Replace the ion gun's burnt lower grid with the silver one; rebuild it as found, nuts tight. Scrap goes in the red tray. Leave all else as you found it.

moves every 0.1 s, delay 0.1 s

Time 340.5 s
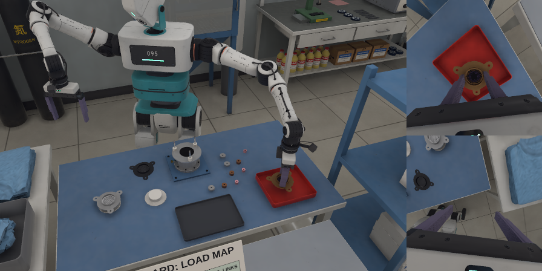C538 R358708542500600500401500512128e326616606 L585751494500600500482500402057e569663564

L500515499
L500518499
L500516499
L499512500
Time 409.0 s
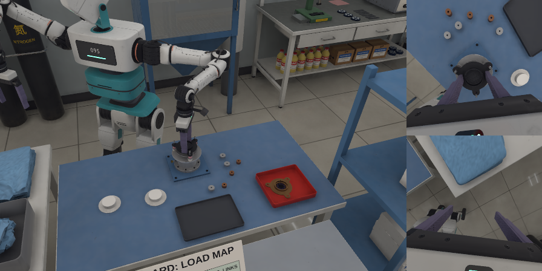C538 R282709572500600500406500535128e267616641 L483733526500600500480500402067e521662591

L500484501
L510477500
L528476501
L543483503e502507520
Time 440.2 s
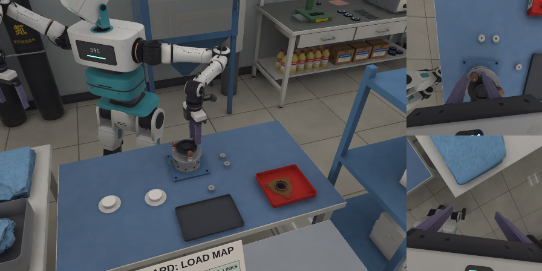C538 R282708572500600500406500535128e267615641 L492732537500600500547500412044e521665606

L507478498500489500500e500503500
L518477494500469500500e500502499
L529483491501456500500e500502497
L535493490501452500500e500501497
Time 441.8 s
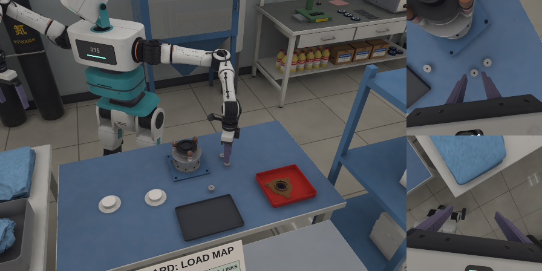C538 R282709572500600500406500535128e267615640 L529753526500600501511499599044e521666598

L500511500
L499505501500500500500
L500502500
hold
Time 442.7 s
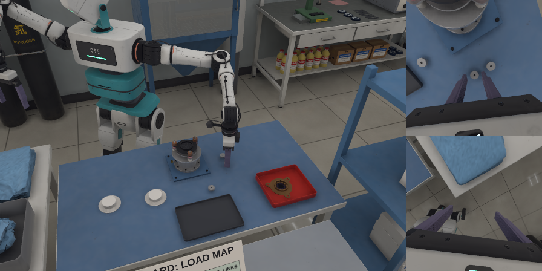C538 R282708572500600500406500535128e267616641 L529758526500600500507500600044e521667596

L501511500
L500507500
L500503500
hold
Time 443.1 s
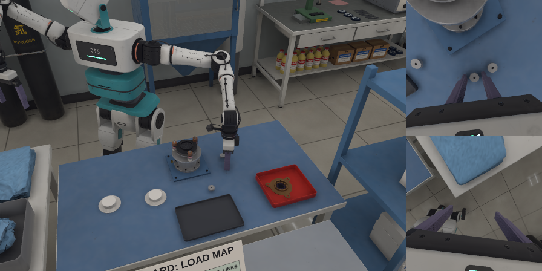C538 R282708572500600500406500535128e267616641 L529762526500600501507499600044e521666595

L500500500
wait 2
L500500500500500500460
L500500500500500500460
L500500500500500500460
L500500500500500500460
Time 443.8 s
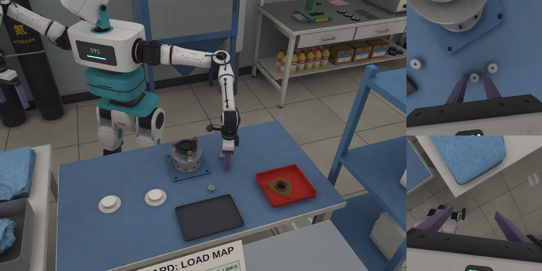C538 R282708572500600500406500535128e267616641 L529762526500600500507500600029e521666595

hold
hold
L500499500
L500492500
L500483500
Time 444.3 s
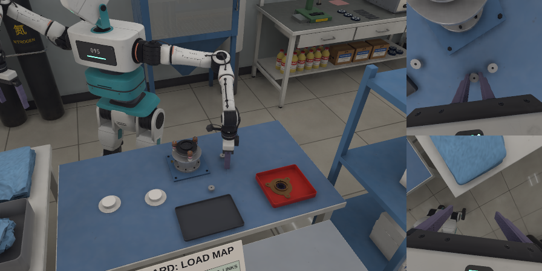C538 R282708571500600500406500535128e267616641 L529760526500600500507500600026e521666596

L499469500500498500500
L498456500500495500500e501502512
L495450501500495500500e500504512
L492450501500495500500
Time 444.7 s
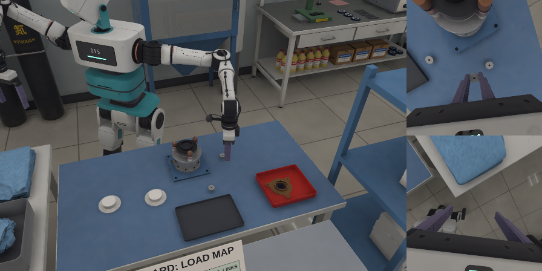C538 R282708572500600500406500535128e267616641 L528743526500600499502501600026e521667601

L486452501501494500500
L480455502501494500500
L470462501501495501500
L460473502501495501500
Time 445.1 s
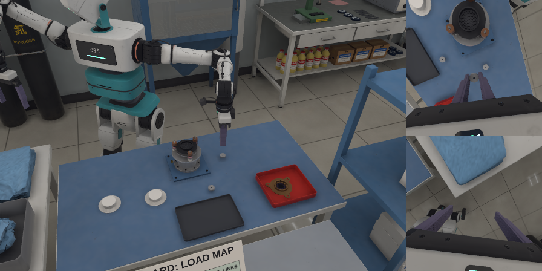C538 R282709572500600500406500535128e267615641 L519723527500600500493500600026e521666601

L453485502500495500500e500501495
L450495503500495500500e499504491
L449500503500495501500
L449501502500495501500
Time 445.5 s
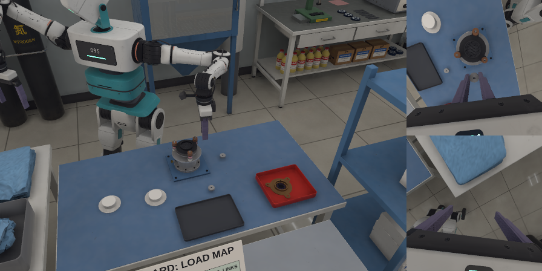C538 R282708571500600500406500535128e267615641 L497719528501600499485501599026e521666598

L449501503501494501500
L449501503500494501500
L453507502500495501500
L460512502500496501500
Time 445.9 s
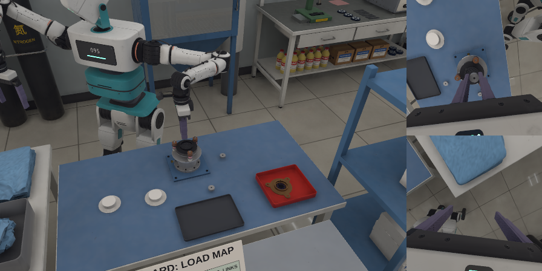C538 R282708572500600500406500535128e267615641 L476721529501600500477500597026e520663588

L477513501500497501500
L493512501
L500508500
hold
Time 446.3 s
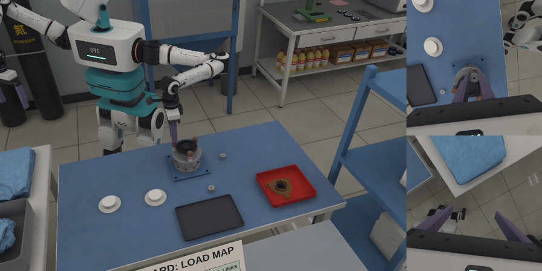C538 R282708572500600500406500535128e267615641 L470726529500600500475500597026e519662585

L501501500
hold
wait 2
L500501500
L500502500
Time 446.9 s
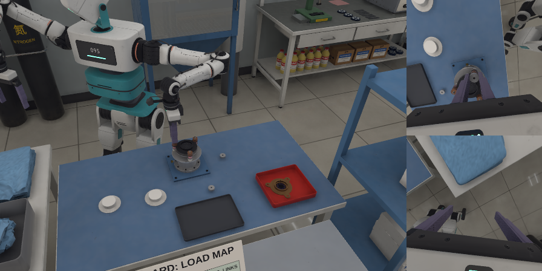C538 R282708572500600500406500535128e267615641 L470726529500600500475500597026e520662585

L500504500
L500505499
L500505499
L500504500500504500500
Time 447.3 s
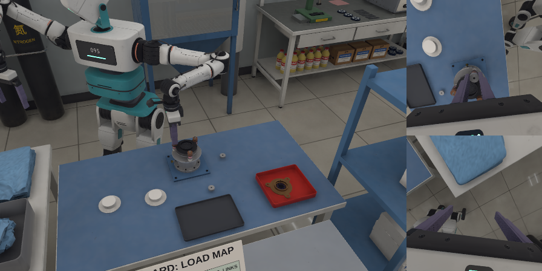C538 R282708572500600500406500535128e267615641 L470728529500600500475500597026e520662585

L500503500500523500500e500504501
L500501499500544500500
L500501499500553500500
L500501500500555500500
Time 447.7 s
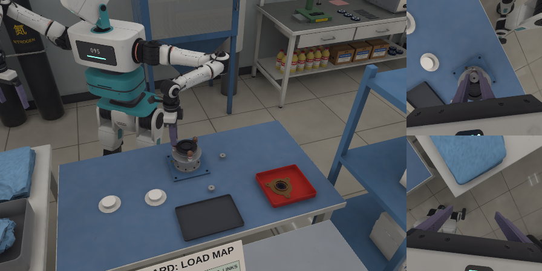C538 R282708572500600500406500535128e267616641 L470729529500600500529500596026e520662585

L500501500500555500500
L500501500500555500500
L500501500500555500500e499502501
L500501500500555500500
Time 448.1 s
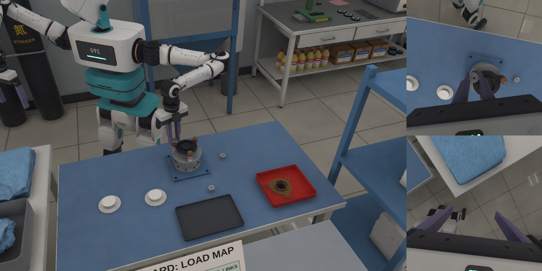C538 R282708572500600500406500535128e267616641 L470729529500600500591500542026e520662586

L500501500500555500500
L500501500500555500500
L500501500500554500500e499502500
L500501500500554500500
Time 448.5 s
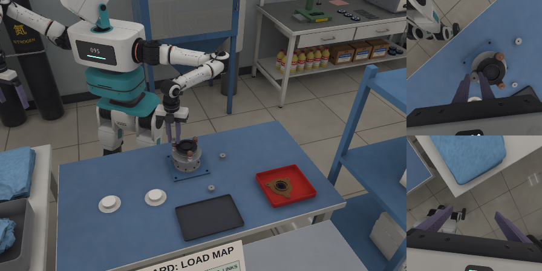C538 R282709572500600500406500535128e267616641 L470729529500600500592500461026e520662586

L500501500500555500500
L500501500500555500500
L500501500500555500500
L500501500500555500500e499501499
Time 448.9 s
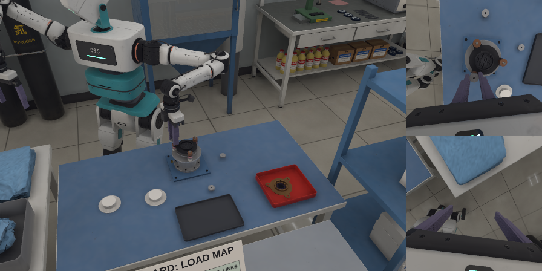C538 R282708572500600500406500535128e267616641 L470729529500600500533500405026e520661586

L500501499500555500500
L501501499500555500500
L501501499500555500500
L501501499500555500500e499502500
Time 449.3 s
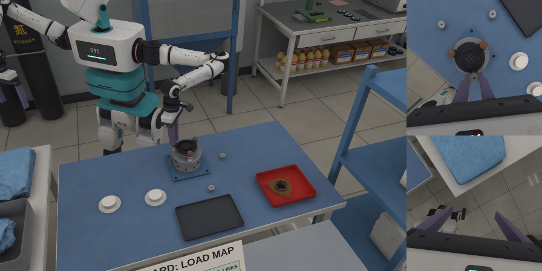C538 R282708572500600500406500535128e267616641 L470729529500600500451500413026e520661586

L500501499500554500500
L500501499500554500500
L500501499500555500500
L500501499499555500500
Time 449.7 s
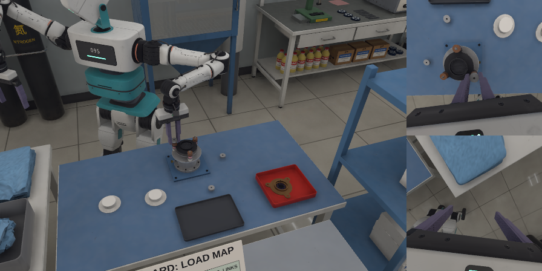C538 R282708572500600500406500535128e267616641 L470729529500600500403500477026e520661585

L500501499499555500500e499502501
L500501499500551500500
L500501499500532500500
hold
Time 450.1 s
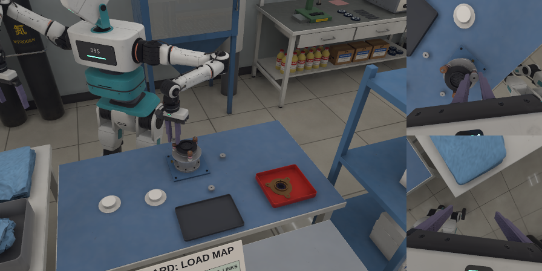C538 R282708572500600500406500535128e267616641 L470729529500600500410500544026e520662585

hold
hold
L500501499500500500510
hold
hold
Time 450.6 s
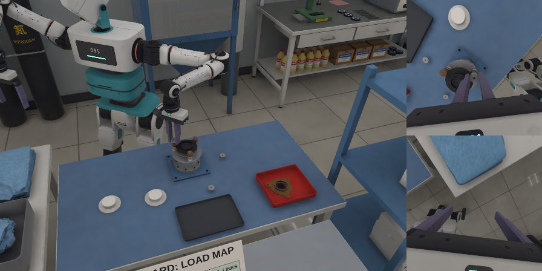C538 R282708572500600500406500535128e267616641 L470729529500600500411500546026e520662585

hold
hold
hold
L500499500500487500500
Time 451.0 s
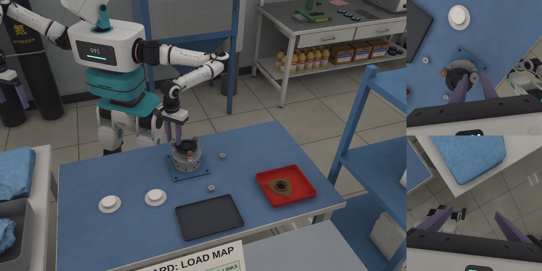C538 R282708572500600500406500535128e267616641 L470729529500600500411500546036e520662585

L500499500500465500500
L500500500500450500500
L500500501500446500500e499502501
L500500500500445500500
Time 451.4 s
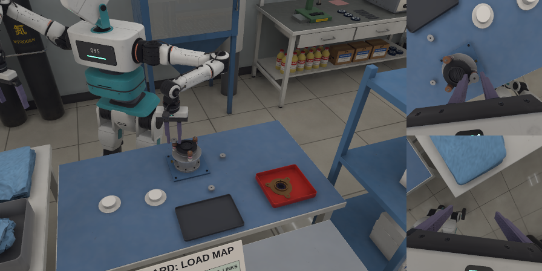C538 R282708571500600500406500535128e267616641 L470729529500600500402500482036e520662585

L500500500500445500500
L500500500500445500500
L500500500500445500500e499502500
L500500500500446500500
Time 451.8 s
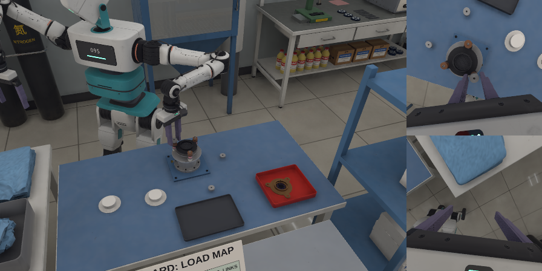C538 R282709572500600500406500535128e267616641 L470729529500600500448500414036e520662586

L500500500500446500500
L500500500500445500500
L500500500500445500500
L500500500500445500500e499503500
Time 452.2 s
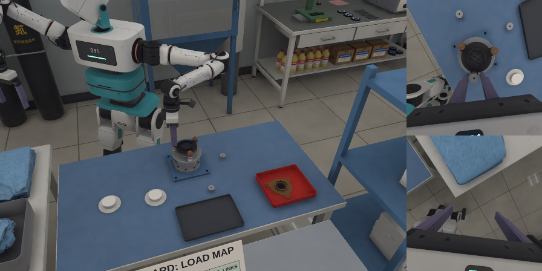C538 R282708572500600500406500535128e267616641 L470729529500600500529500404036e520661586

L500500500500445500500
L500500500500445500500
L500500500501446500500
L500500500501446500500
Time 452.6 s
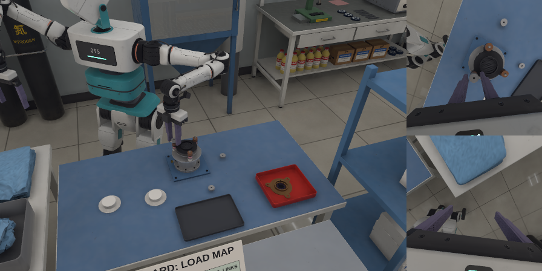C538 R282708572500600500406500535128e267616641 L470729529500600500590500457036e520662585

L500500500500445500500e499503501
L500500500500445500500
L500500500500445500500
L500500500500445500500
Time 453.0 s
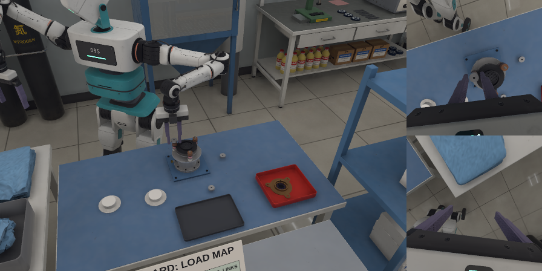C538 R282708572500600500406500535128e267616641 L470729529500600500592500538036e520662585

L500500500500445500500
L500500500500446500500
L500500500500446500500e500503502
L500500500500458500500
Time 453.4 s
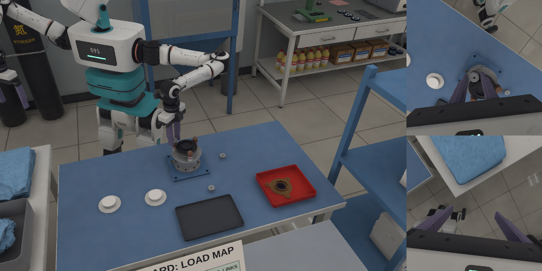C538 R282708572500600500406500535128e267616641 L470729529500600500534500594036e520662585

L500500500500480500500
L500500500500495500500
hold
hold
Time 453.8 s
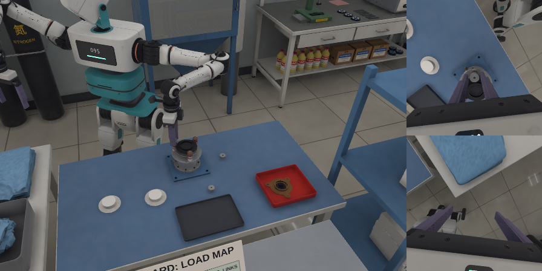C538 R282708572500600500406500535128e267616641 L470729529500600500516500599036e519662585

L500500500500500500464
hold
hold
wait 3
L500500500499513500500
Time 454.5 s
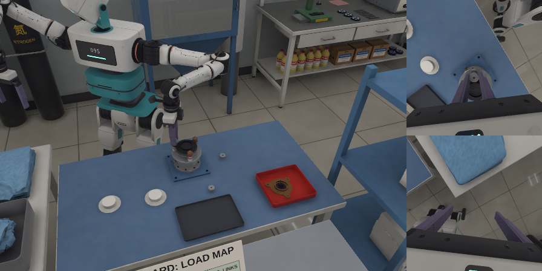C538 R282708572500600500406500535128e267616641 L470729529500600501516499599026e519662585

L500500500499535500500
L500500500500550500500
L500500500500554500500
L500500500500554500500e500503502
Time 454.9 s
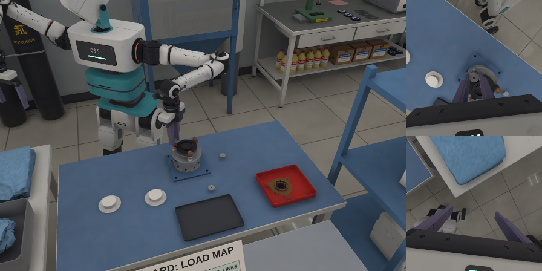C538 R282708572500600500406500535128e267616641 L470729529500600500566500575026e519662585

L500500500500555501500
L500500500500555501500
L500500500500555500500
L500500500500555500500
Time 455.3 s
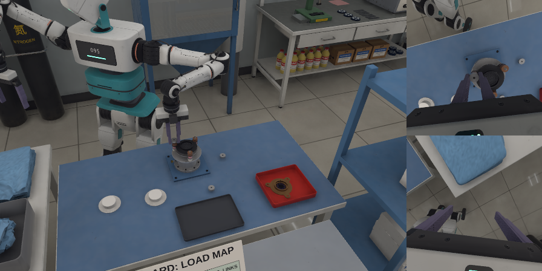C538 R282708572500600500406500535128e267616641 L470729529500600500600500502026e519662585

L501500500500554500500
L501500500500554500500e499503501
L501500500500555500500
L501500500500555500500
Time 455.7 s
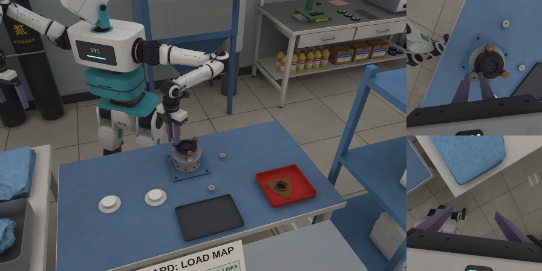C538 R282709572500600500406500535128e267616641 L469729529500600500568500427026e520662585

L501500500500555500500
L501500500500555500500
L501500500500555500500
L501501500500555500500e499503501
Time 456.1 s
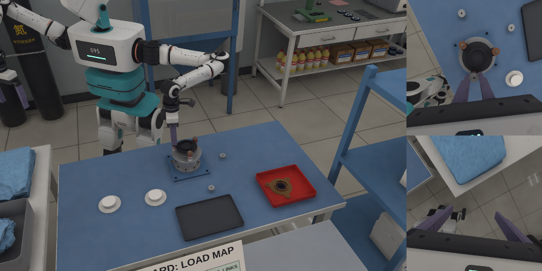C538 R282708572500600500406500535128e267616641 L469729529500600500491500400026e520661586

L501501499500554500500
L501501499500554500500
L501501499500555500500
L501501499500555500500
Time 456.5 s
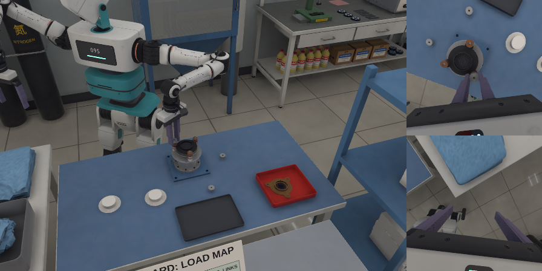C538 R282708572500600500406500535128e267616641 L469729529500600500420500440026e520662586

L501501499500555500500e499502500
L501501499500555500500
L501501499500555500500
L501501499500542500500
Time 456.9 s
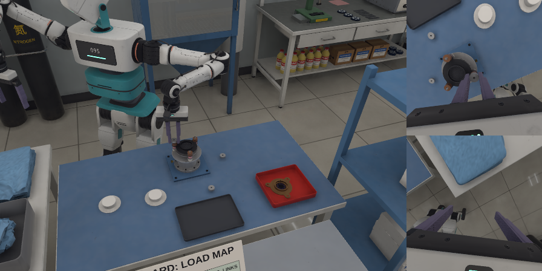C538 R282708572500600500406500535128e267616641 L470729529500600500402500519026e520662586

L500501499500520500500
hold
hold
L500501499500500500510
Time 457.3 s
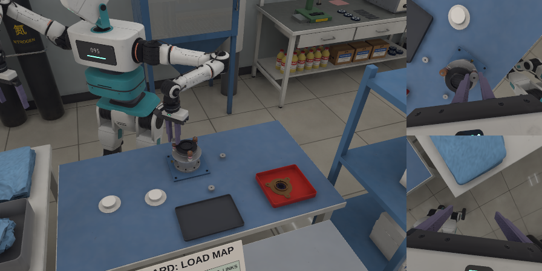C538 R282708572500600500406500535128e267616641 L470729529500600500411500546026e520662586

hold
hold
hold
hold
L500500500
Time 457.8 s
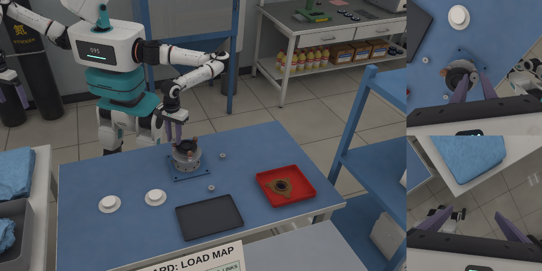C538 R282708572500600500406500535128e267616641 L470729529500600500411500546036e520662585

L500500500500496500500
L500500500500476500500
L500500500500456500500e499502500
L500499500500447500500
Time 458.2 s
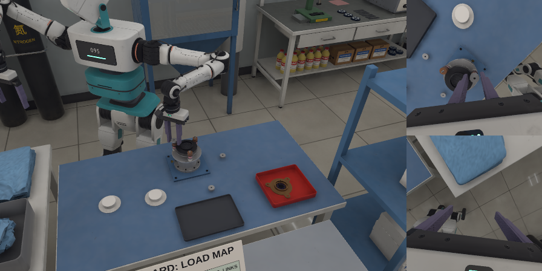C538 R282708572500600500406500535128e267616641 L470729529500600500403500522036e520662586

L500500500500445500500
L500500500500445500500
L500500500500445499500e499502499
L500500500500446500500
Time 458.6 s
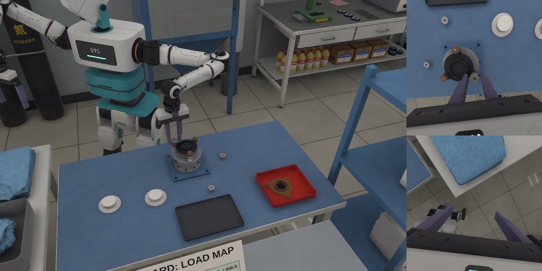C538 R282708572500600500406500535128e267616641 L470729529500600500418500443036e520662586

L500500500500446500500
L500500500500445500500
L499500500500445500500
L500500500500445500500e499502500
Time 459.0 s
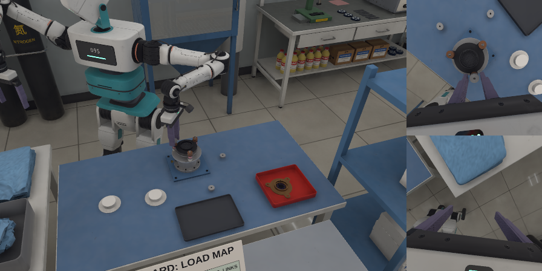C538 R282708572500600500406500535128e267616641 L470729529500600500487500401036e520661586

L500500500500445500500
L500500500500445500500
L500500500500446500500
L500500500500446500500
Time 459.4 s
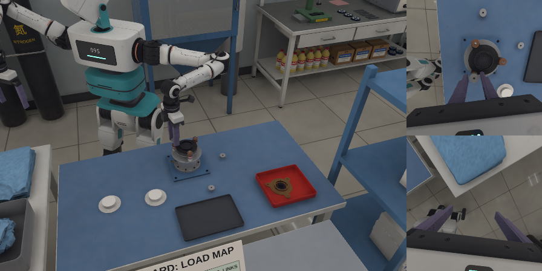C538 R282708572500600500406500535128e267616641 L470729529500600500565500424036e520662586

L500500500500445500500e500503501
L500500500500445500500
L500500500500445501500
L500500500500445501500
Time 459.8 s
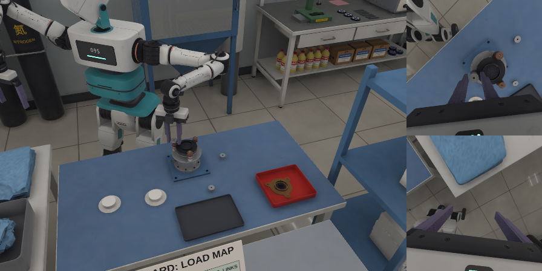C538 R282708572500600500406500535128e267616641 L470729529500600500600500497036e520662586

L500500500500445500500
L500500500501446500500e500502500
L500500500500450500500
L500499500500468500500
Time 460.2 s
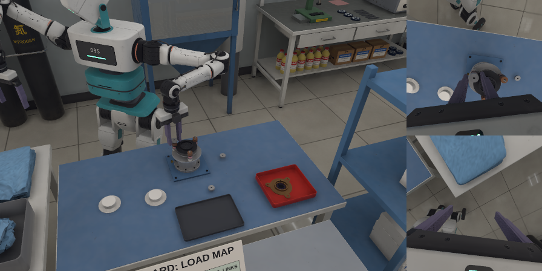C538 R282709572500600500406500535128e267616641 L470729529500600500570500572036e520662585

hold
L500500500
L500501500500500500500
hold
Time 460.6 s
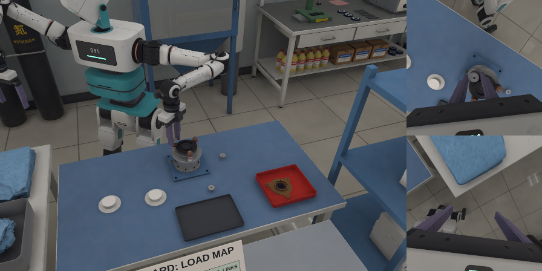C538 R282708572500600500406500535128e267616641 L470729529500600500555500583036e520662585

L500500500
L500500500500500500463
hold
hold
hold
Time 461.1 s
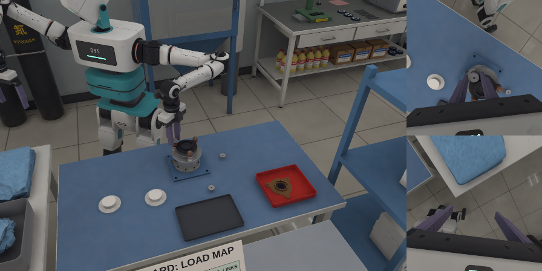C538 R282708572500600500406500535128e267616641 L470729529500600500555500584027e520662585

hold
hold
L500500500500504500500
L500500500500523500500
L500500500500544500500
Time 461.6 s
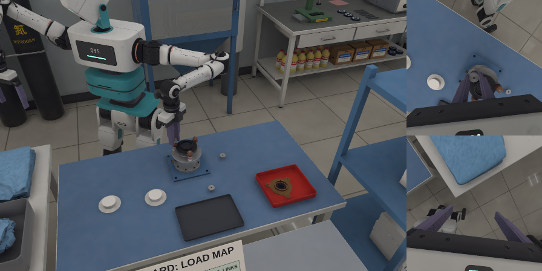C538 R282708572500600500406500535128e267616641 L470729529500600500561500580027e520662585

L500500500500553500500
L500500500500555500500e500502502
L500500500500555500500
L500500500500555500500
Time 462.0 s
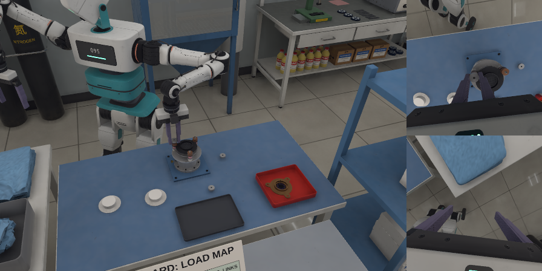C538 R282708571500600500406500535128e267616641 L470729529500600500599500512027e520662585

L500500500500555500500
L501500500500555500500
L501500500500555500500e500503502
L501500500500554500500
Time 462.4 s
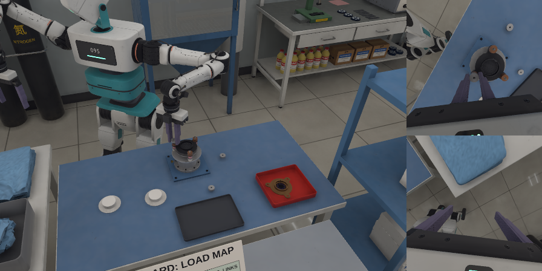C538 R282709572500600500406500535128e267616641 L469729529500600500575500434027e520662586

L501500500500554500500
L501500500500555500500
L501500500500555500500
L501500500500555500500e499501500
